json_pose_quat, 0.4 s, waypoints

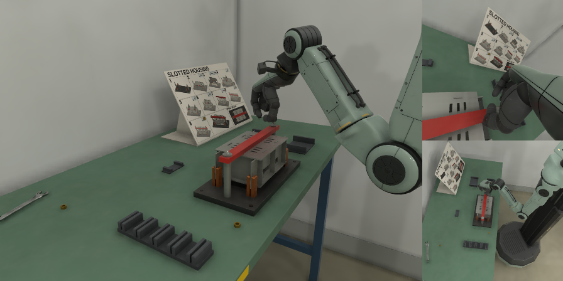R 356 -356 147, 2 -5 -100, 41 -91 5, 9, tips 22 36 128, 24 76 131, 8 52 89, -13 48 80. Base. Camera 427 523 390, 9 -94 -33, -100 -9 -2
{"arm": {"position": [0.356, -0.356, 0.147], "rotation": [0.026, 0.977, 0.210, 0.005], "gripper": 0.009, "thumb": [0.022, 0.036, 0.128], "index": [0.024, 0.076, 0.131], "middle": [0.008, 0.052, 0.089], "ring": [-0.013, 0.048, 0.080]}, "base": [0.000, 0.000, 0.000]}

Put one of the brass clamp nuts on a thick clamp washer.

{"arm": {"position": [0.465, -0.293, 0.130], "rotation": [0.023, 0.959, 0.282, 0.007], "index": [0.023, 0.076, 0.131], "middle": [0.008, 0.053, 0.089], "ring": [-0.013, 0.049, 0.080]}}
